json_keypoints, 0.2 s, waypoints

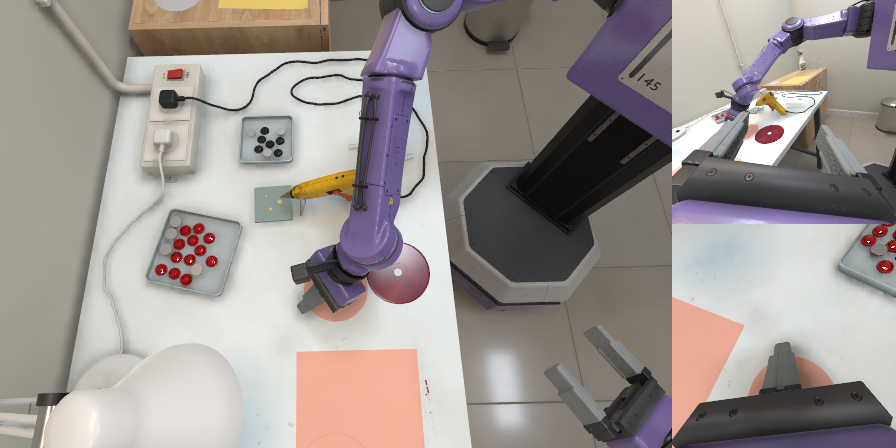R 709 -236 19, 59 -14 -80, -23 -97 0, 0. L 514 104 179, -21 -98 -7, -91 22 -35, 94. Camera 758 -107 779, -24 -25 -94, -69 72 -1
{"right": {"points": [639.0, -219.2, 114.5, 711.8, -226.2, 18.8, 707.1, -245.7, 18.8]}, "left": {"points": [538.9, 221.6, 187.3, 462.3, 116.9, 158.9, 566.1, 92.1, 199.1]}}

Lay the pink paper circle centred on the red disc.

{"right": {"points": [623.5, -210.1, 113.2, 695.1, -217.8, 16.7, 690.2, -237.2, 16.7]}, "left": {"points": [539.0, 221.4, 187.4, 462.5, 116.6, 158.9, 566.3, 91.9, 199.1]}}
